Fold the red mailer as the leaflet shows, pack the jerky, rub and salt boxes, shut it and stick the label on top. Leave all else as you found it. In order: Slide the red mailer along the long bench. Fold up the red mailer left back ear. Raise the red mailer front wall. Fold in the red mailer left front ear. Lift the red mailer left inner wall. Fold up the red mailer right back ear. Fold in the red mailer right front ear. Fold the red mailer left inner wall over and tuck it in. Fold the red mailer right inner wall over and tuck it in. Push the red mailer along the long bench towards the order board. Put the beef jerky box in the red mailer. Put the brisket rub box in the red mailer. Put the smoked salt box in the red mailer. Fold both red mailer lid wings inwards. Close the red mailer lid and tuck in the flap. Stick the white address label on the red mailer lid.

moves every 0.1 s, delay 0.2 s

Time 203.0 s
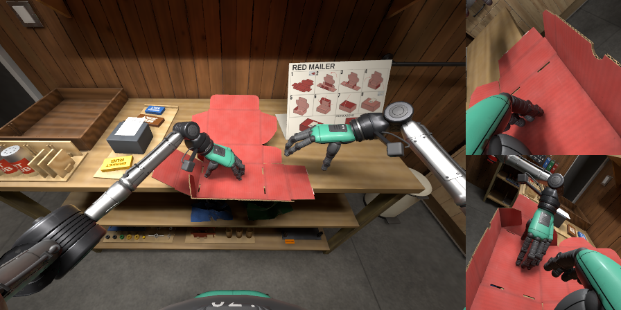C547 R552603338472596499407474527096t515488623i521605624m504606625r488607622l472604602e608577257 L491631345496600506400496502096t515512623i521396625m504394624r487393622l473398603e424587277 E500545

R501500502 Lm499500502
L498509500499500504500
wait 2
R499510520509502507500t500501500i500501500m500498500r500498500l500499501 Lm499500502
R498519538517505515500t500506501i500496501m500493500r500493500l500495503
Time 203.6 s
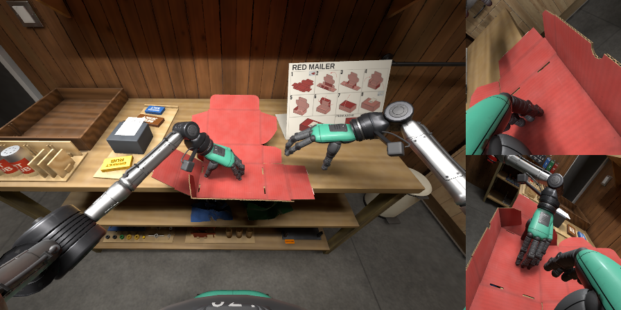C547 R552603339472596499407474527096t515488623i521605624m504606625r488607622l472604602e608577257 L491631345496600506400496502096t515512623i521396625m504394625r487393622l472398603e424587277 E500545

R498524544519507518500t500510501i500490501m500488500r500488500l500492504 L499509500
R498525544520507518500t500512501m500488500r500489500
R497530542520508517500t500513500i500491500m500488500r500489500l500492504
R497533540519508517500t500512500i500489500m500488500r500489500l500494503
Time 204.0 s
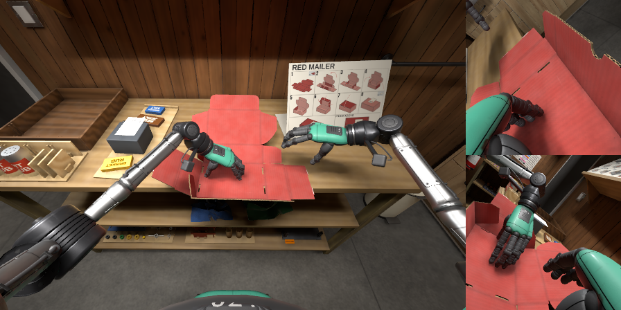C547 R551609352456588519416453525091t515494624i521601625m504599625r488600622l472600605e600585258 L491631345496600506400496502096t515512623i521396625m504394625r487393622l472398603e424587277 E500545

R497530533516507514500t500512500i500486500m500488500r500489500l501490503
R497524526512506510500t500506500i500488500m500495500r500490500l501492501
R499522523511505509500t500505500i500494500m500495500r500495500l500496500
R495517519509504507500t500502500i500499500m500499500r500497500l499497499 Lm498499501
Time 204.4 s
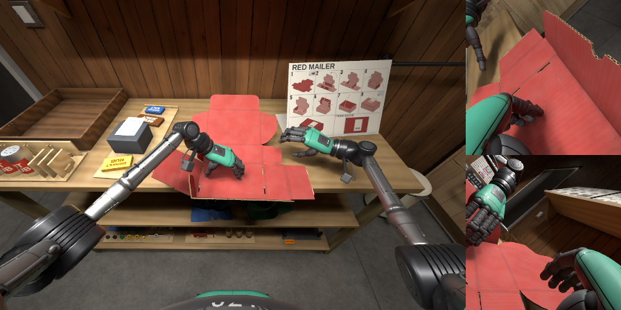C547 R549621368440566545433428517061t515509624i521587625m504584625r488586622l472590609e584591266 L491631345496600506400496502096t515512623i521396625m504394625r487393622l472398603e424587277 E500545

R487508511504503503500t500513499i500494500m500495499l499497499
R483501505501502500500t500501500i500499500m500499500l500497500
R482499502500502500500 Lm498498501
R484496498500501498500
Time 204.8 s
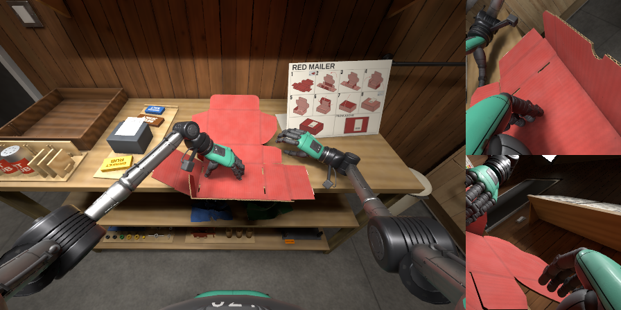C547 R545627376437554555441420511050t515515624i521580625m504580625r488580622l472583609e575588276 L491631345496600506400496502096t515512623i521396625m504394625r487393622l472398603e424587276 E500545

R488491489500500492500
R489485483500500486500
R486481483500499483500e522509470
R481481486500499481500e524501480
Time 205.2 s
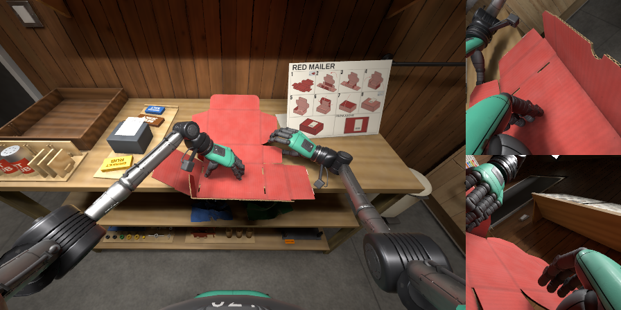C547 R539625374441557557437423512050t515514624i521579625m504579625r488580622l472582609e575594268 L491631345497600506400496503096t515512623i521396625m504394625r487393622l472398603e424587277 E500545

R476484491500500480500t500502500
R472488495498500481500
R470492498495501481500
R470497501493503482500t500503500 Lm499497501
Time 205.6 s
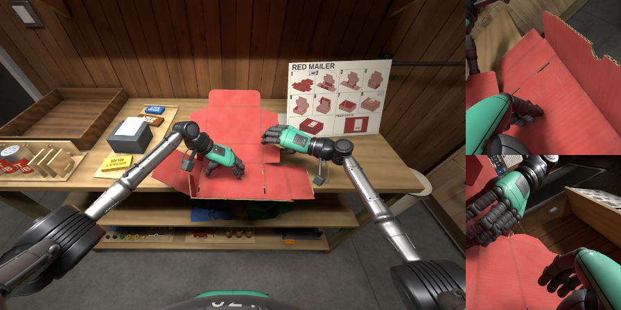C547 R531617367459572557418444511052t515513624i521580625m504579625r488580622l472582609e584595259 L491631345496600506400496502096t515512623i521396625m504394625r487393622l472398603e424587277 E500545

R471502505492505483500
R472506508491507484500
R473510511492509485500t501503500
R476514512493509488500
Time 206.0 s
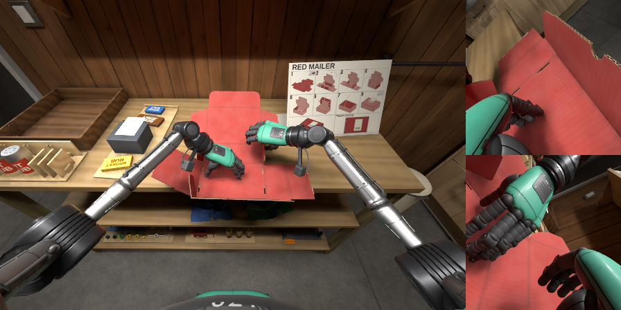C547 R519616367484585551406471519051t514513624i521580625m504579625r488580622l472582609e585590266 L491631345496600506400496502096t515512623i521396625m504394625r487393622l472397603e424587277 E500545

R479517512495506492500
R484516510497503495500
R492509506498502498500
hold
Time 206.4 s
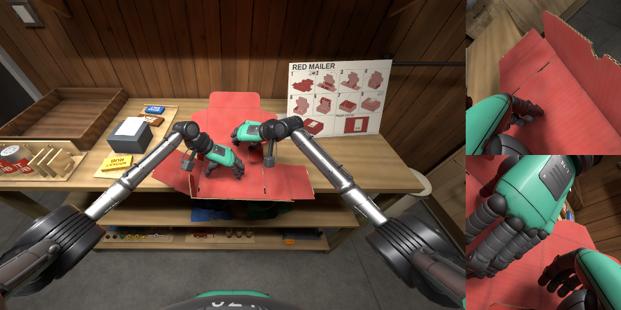C547 R509622371505590543405491531050t515514624i521580625m504579625r488580622l472582609e575588276 L491631345496600506400496502096t515512623i521396625m504394625r487393622l472397603e424587277 E500545

hold
Rt501501500
hold
R501502502
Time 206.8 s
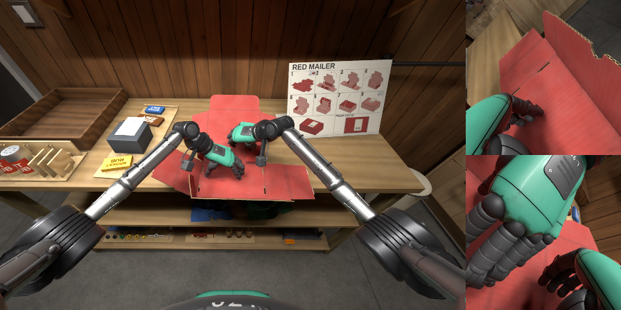C547 R507624372508591541406493533049t515515624i521580625m504579625r488580622l472582609e572588277 L491631345496600506400496502096t515512623i521396625m504394625r487393622l472397603e424587277 E500545

hold
R501502502t501500500
hold
Rt501499500
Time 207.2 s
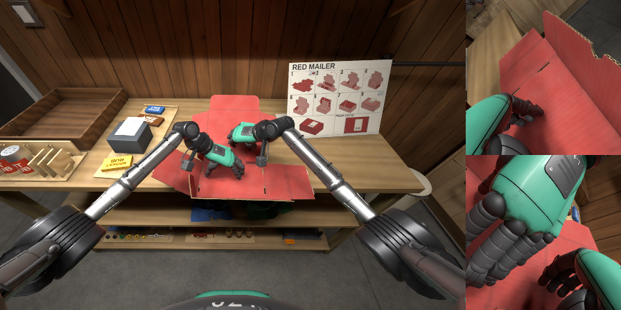C547 R507624372508591541406493533049t515516624i521580625m504579625r488580622l472582609e572588277 L491631345496600506400496502096t515512623i521396625m504394625r487393622l472397603e424587277 E500545

hold
R506497499501498502500t500494500i500504500m500504500r500504500l500504500
R520486492504495507500t500488499i500509500m500510500r500510500l500509500 Lm498497501
R533479486507492512500t500480499i500514500m500515500r500515500l500511498
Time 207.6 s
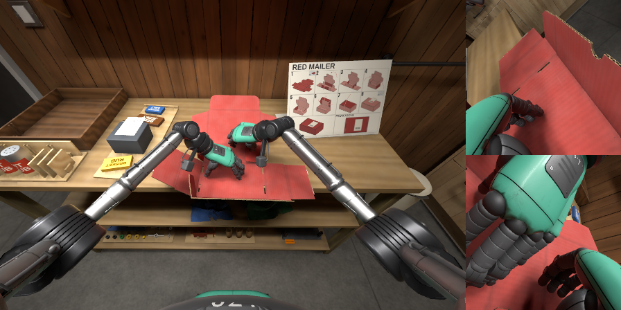C547 R508624372507591541406493533049t516515624i521580625m504579625r488580622l472582609e572588277 L491631345496600506400496502096t515512623i521396625m504394625r487393622l472397603e424587277 E500545

R542481485509490517500t500479499i500517500m500517500r500515500l500512496 Lm498498501
R545484489508490517500t500483499i500514500m500517500r500516500l500512495
R544481493505494511500i500509500m500512500r500510500l500510495
R540480488500500506500i500506499r500508499l500507497
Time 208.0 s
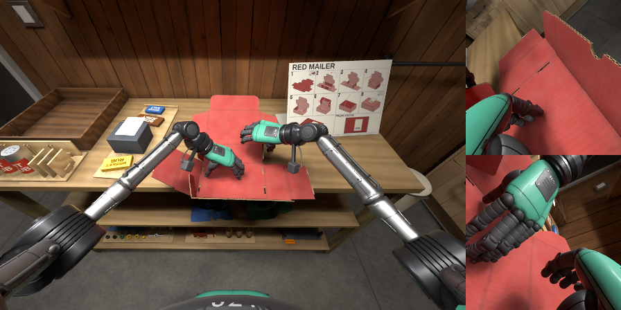C547 R521616366484585550406471519089t516493624i521597625m504597626r488597622l472596607e586589268 L491631345496600506400496502096t515512623i521396625m504394625r487393622l472397603e424587277 E500545

R537487471493509504500e529495465
R535495456488516503500e533493452
R534497450487519503500e535486447
R533500450486518504500e531482447
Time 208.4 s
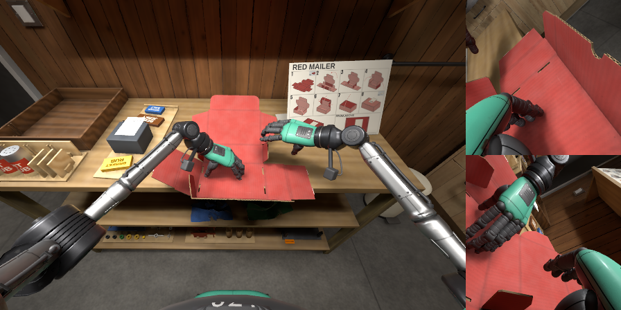C547 R538609356480585549411463526096t515487623i521605624m504606626r488607621l472604602e599588255 L491631345497600506400496503096t515512623i521396625m504393625r487393622l472397603e424587276 E500545

R529508451485517506500e522482447
R526518452484516507500e513485448
R523527453483514508500e504489449 Lm498497500
R522532453483513509500e496493450
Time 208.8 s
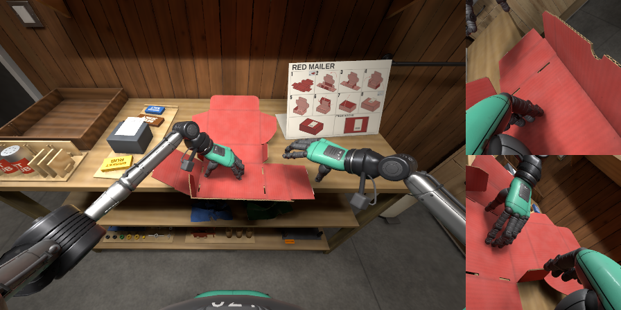C547 R552610334484592536424466556096t516487623i521605624m504606626r488607621l472604602e611581232 L491631345496600506400496502096t515512623i521396625m504394625r487393622l472397603e424587277 E500545

R522533454483513510500
R514533455484514511500
R496532458488516511500
R478531463492517511500
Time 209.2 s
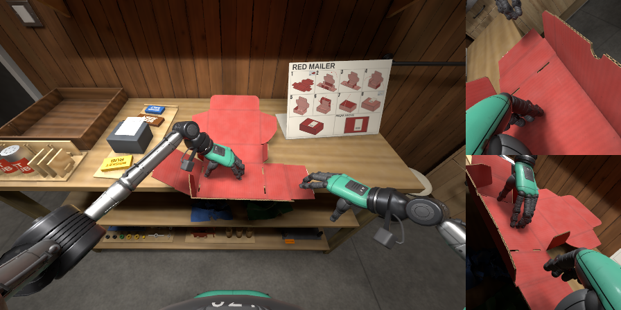C547 R561623312476596517442472577096t516487623i521605624m504606626r488607621l472604602e610577210 L491631345496600506400496502096t515512623i521396625m504393625r487393622l472397603e424587277 E500545

R462528468496518511500
R461519481498516508500e448515466 Lm499497501
R477503505499509504500e465520492
R494491524497502500500e489522517 L499509500
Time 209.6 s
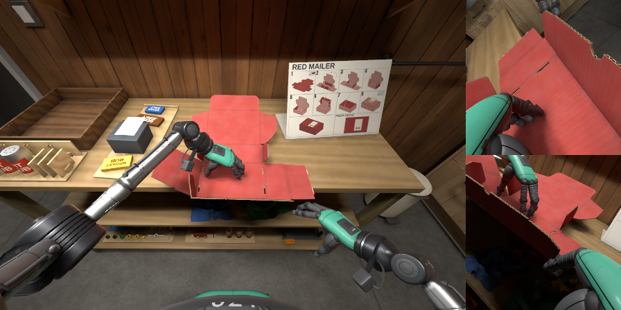C547 R551634297466593515466473590096t516487623i521605624m504606626r488607621l472604602e596579190 L491631345496600506400496502096t515512623i521396625m504394625r487393622l472397603e424587277 E500545

R502487529493498498500e502523531
R504484530492497497500 Lm499499501
R501484529493497496500
R496486529495497497500m500501499 Lm499498501
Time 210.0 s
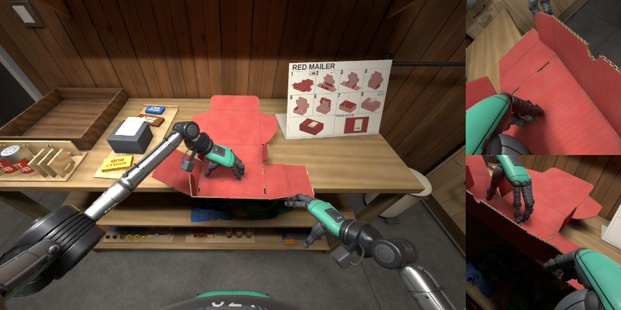C547 R545631305465593511472478593096t516487623i521606624m504606626r488607621l472604602e588589194 L491631345496600506400496502096t515512623i521396625m504393625r487393622l472397603e424587277 E500545

R489488528497497498500m500502499
R483491525499496497500
R477493519500495497500 Lm499498502
R473496511501495498500i501502499
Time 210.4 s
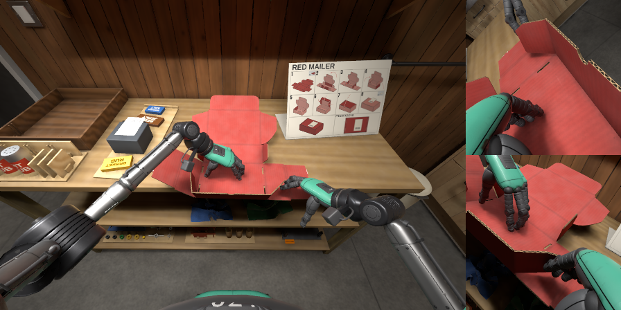C547 R542626316469595503467486593096t516487623i520604625m504606625r488607621l472604602e591595212 L491631345496600506400496502096t515512623i521396625m504394625r487393622l472397603e424587277 E500545

R471499501503495499500i501503499
R471502493504495500500
R474506486505494500500
R480508486505495499500i501503499 Lm499498500
